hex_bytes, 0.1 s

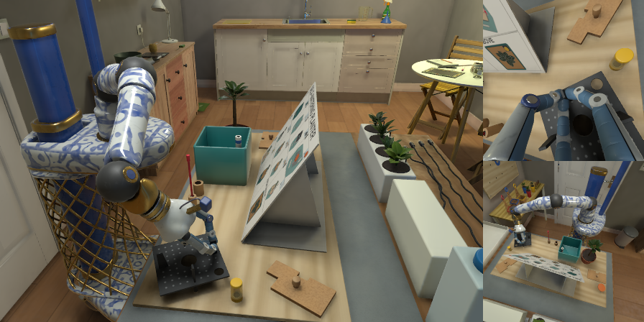R -76 515 566, 59 78 21, -46 54 -70, 0, tips 0 -6 146, 9 6 146, -5 3 146. Base. Camera 583, -1 48 88, 100 2 0

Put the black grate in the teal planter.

8207C17A77BE7DB7FFCBF800800800800800800800800800800800800
